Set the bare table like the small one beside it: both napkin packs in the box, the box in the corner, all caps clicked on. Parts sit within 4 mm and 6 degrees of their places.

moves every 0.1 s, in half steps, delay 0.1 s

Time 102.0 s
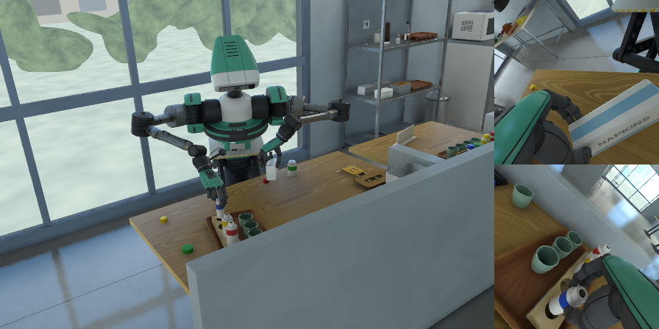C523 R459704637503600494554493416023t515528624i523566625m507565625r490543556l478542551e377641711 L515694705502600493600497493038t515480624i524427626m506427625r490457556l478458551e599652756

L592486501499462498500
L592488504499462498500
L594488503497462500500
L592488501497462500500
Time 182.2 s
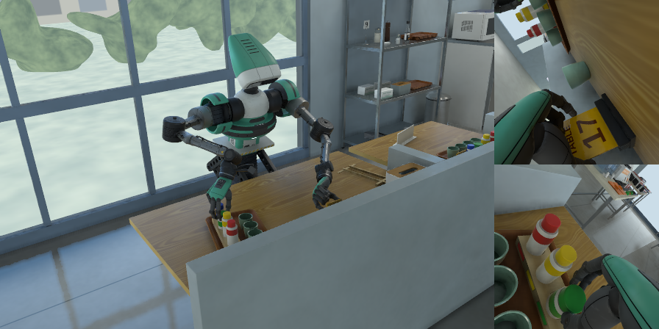C523 R463708623499600501442500419039t515519625i524572626m506572625r490543556l478541551e413644697 L568712633547530417587499549049t515497624i514412625m506455563r490457556l478458551e579678765

Rm500506500r500499502l501498503 Lt500504500m500501505r500501502
Rt500498500r500498506l500498505 Lm500500506r500502506l501502505
Rr500499504 Lm500500506r500501504l501501503
R500496500r500499506 Lm500500506r500503504l501501506
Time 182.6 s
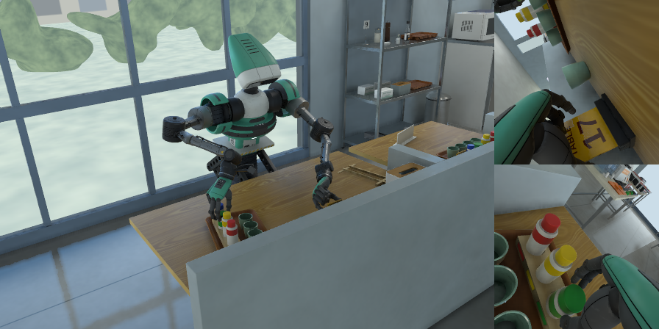C523 R463708623499600501442500419049t515515625i524578626m506578625r490541560l478539555e413644697 L568712633547530417587499549055t515501624i515406625m506455568r490459560l478460554e579678765

R500480500r500499505l501500502 Lm500501505r500501505
R499464498 Ll500501504
R490470487l501500502 Lr500499503l500500502
R481486472r500500501l500500502
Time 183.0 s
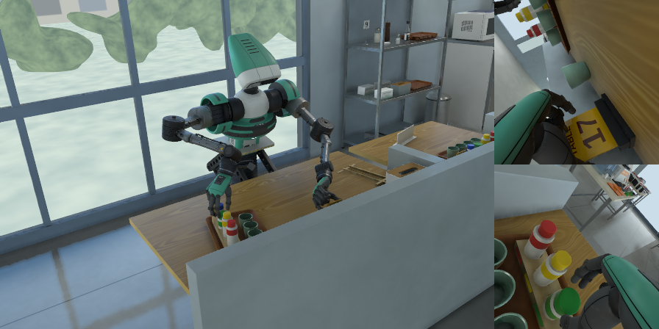C523 R462704622499600501442500419049t515515625i524578626m506579625r490540565l479539557e412644697 L568712633547530417587499549055t515501624i515405625m506456574r490460565l478461559e579678765

R477498467e503492500 Lr500500501
R481506472
R489514483499500498500l500500501
R496524495
